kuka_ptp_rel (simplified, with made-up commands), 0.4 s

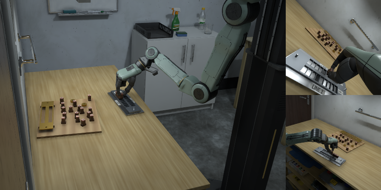R joints 58 10 102 39 -83 -62, 476 -365 58, 20 -11 -97, 97 12 19, 2, tips 20 42 148, 22 72 150, 8 54 76, -14 52 68. Torso joints 623. Base. Camera 795 1110 774, -26 -86 -43, -96 26 4

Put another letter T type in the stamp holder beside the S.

PTP_REL {A1 0.32, A2 0.30, A3 -0.79, A4 0.54, A5 0.15, A6 -0.68}
GRIP(0.0)
